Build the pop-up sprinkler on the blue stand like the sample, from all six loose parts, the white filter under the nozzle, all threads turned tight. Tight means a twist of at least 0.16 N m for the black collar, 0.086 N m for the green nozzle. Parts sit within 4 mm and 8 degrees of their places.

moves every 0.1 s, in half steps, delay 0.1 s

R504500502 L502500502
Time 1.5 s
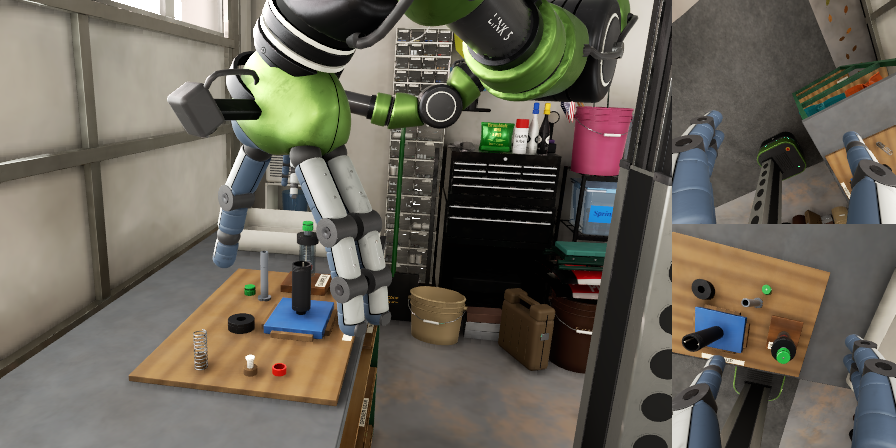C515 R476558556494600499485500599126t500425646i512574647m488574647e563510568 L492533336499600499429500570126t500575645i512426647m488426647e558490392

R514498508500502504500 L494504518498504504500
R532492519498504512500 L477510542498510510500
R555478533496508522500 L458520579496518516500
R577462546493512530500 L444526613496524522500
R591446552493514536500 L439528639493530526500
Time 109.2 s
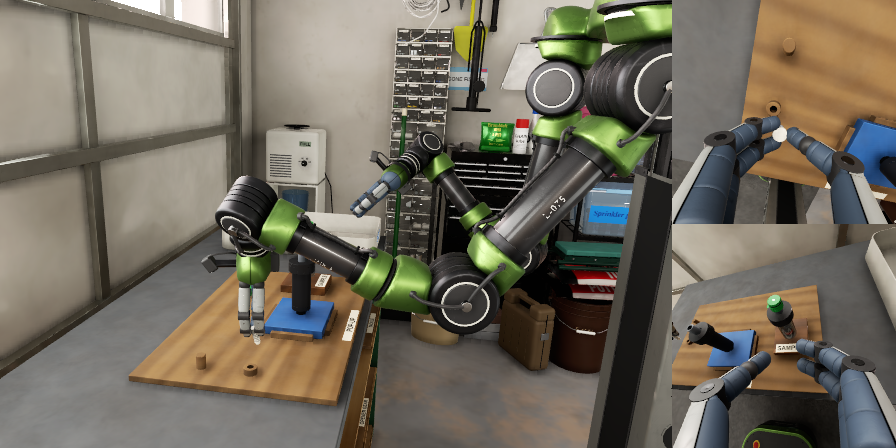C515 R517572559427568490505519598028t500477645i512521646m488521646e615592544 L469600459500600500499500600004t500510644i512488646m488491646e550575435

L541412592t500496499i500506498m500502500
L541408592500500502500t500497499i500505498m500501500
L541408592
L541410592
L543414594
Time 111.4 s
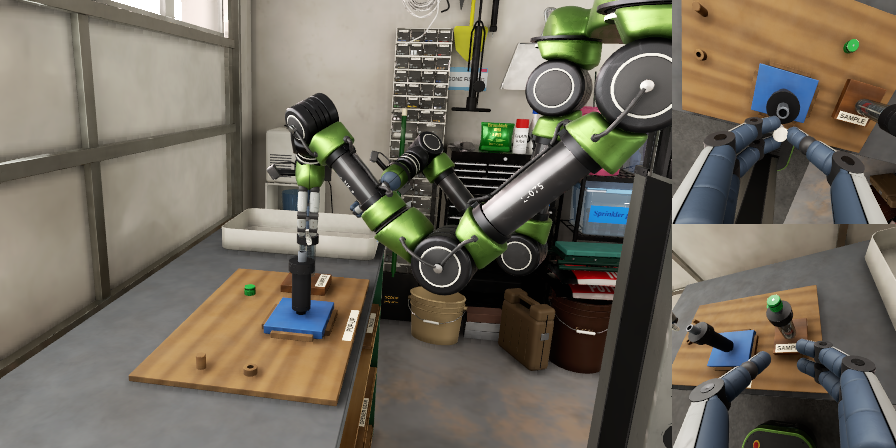C515 R517572559427568490505519598028t500477645i512521646m488521646e615592544 L488570506496600500498500600005t500511645i512488646m488490646e550570458

L496512498503500530500
L496512498503500528500
L496512498503500522500
L498512500501500514500
L500514500502500508500
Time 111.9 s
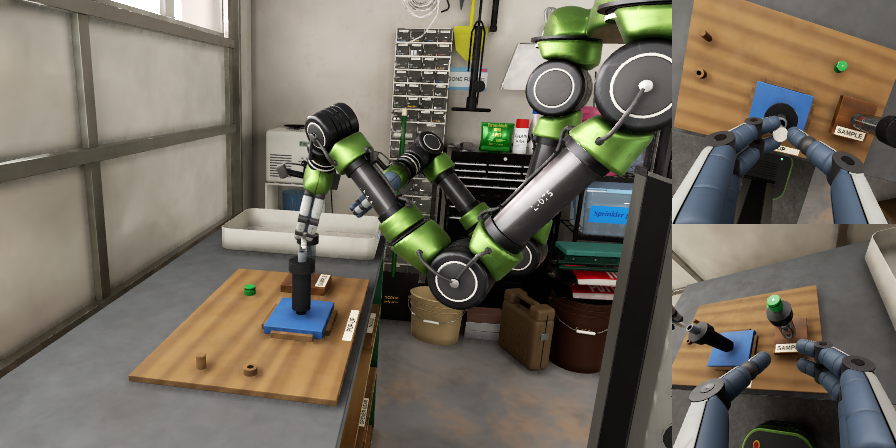C515 R517572559427568490505519598028t500477645i512521646m488521646e615592544 L487572506477597502499498600005t500511645i512488646m488490646e557575456

L502514500
L502516498
L502518498
L502522498
L502524498
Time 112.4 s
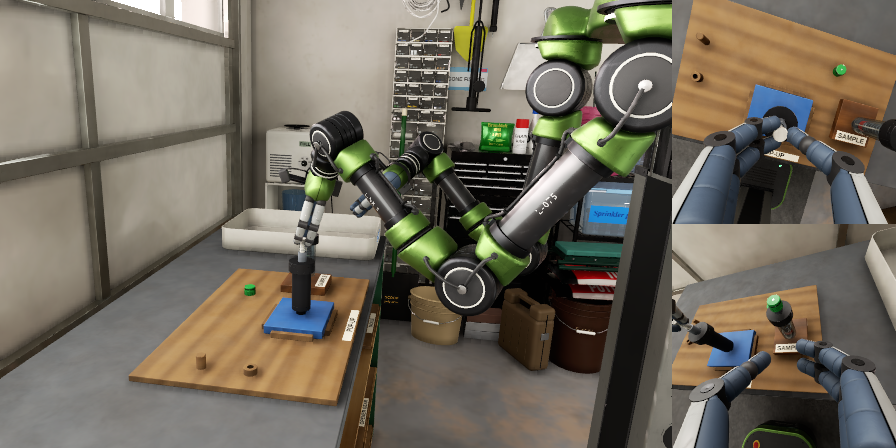C515 R517572559427568490505519598028t500477645i512521646m488521646e615592544 L486575506474596503499497600005t500511645i512488646m488490646e560577455

L502520498
hold
hold
Lt500496499i500506498
Lt500495498m500502500
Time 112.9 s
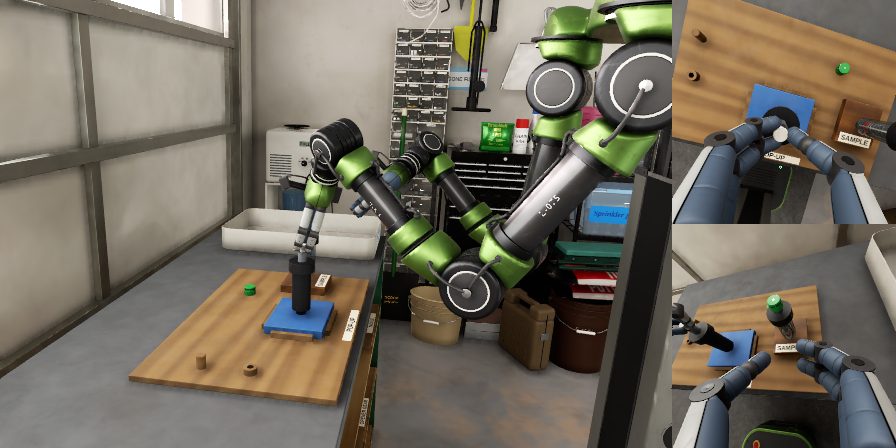C515 R517571559427568490505519598028t500477645i512521646m488521646e615592544 L486578506474596503499497600005t500511645i512488646m488491646e561578454

Lt500494497i500507497m500502499
Rt500494500i500507500m500507500 Lt500497499i500503499m500501500
Lt500501500i500499500m500499500
Lt500502500i500498500m500498500
Lt500503500i500497500m500497500
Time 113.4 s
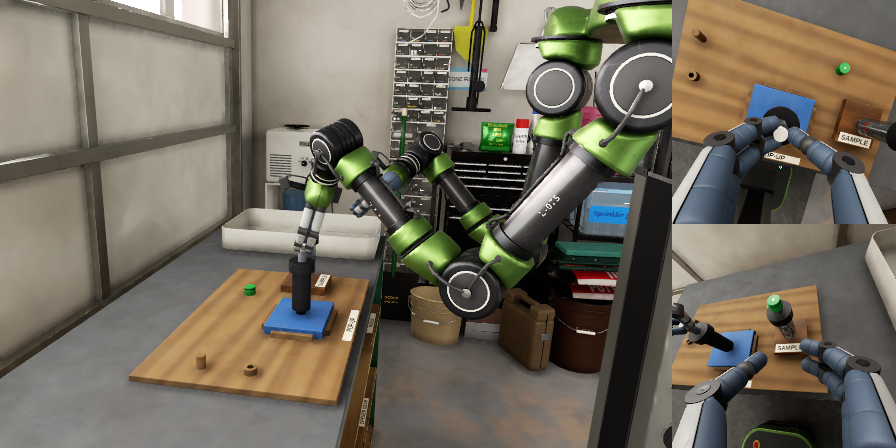C515 R517572559427568490505519598038t500472645i512527646m488527646e615592544 L486578506474596503499497600006t500512645i512487646m488491645e561578454

Lt500504500i500496500m500495501
L502502498t500508500i500492500m500489501
Lt500508501m500486502
Lm500485502
Lm500494501
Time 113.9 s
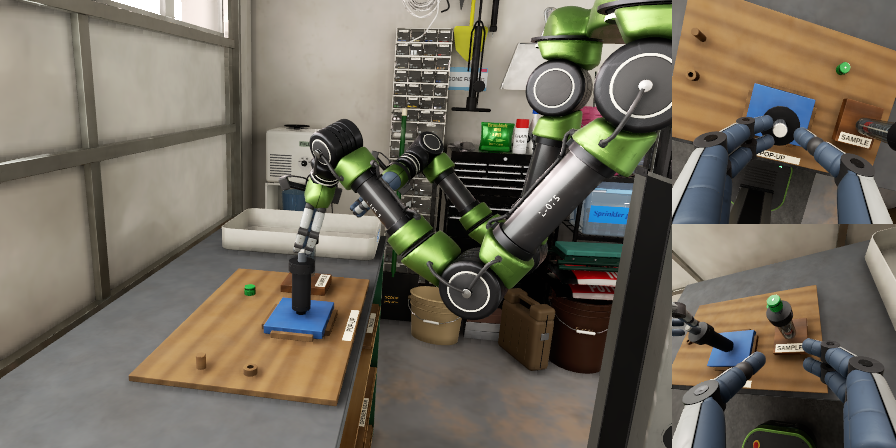C515 R517572559427568490505519598040t500471645i512528646m488528646e615592544 L487578506474597503499497600024t500520645i512479646m488480646e562578454

Lt500502500m500499500
R492494496500500496500 L502488496m500502500
R472484491500500492500 L502470494502502502500
R443472482501502484500 L505454472504504508500
R413464473499504476500 L508450438509508516500
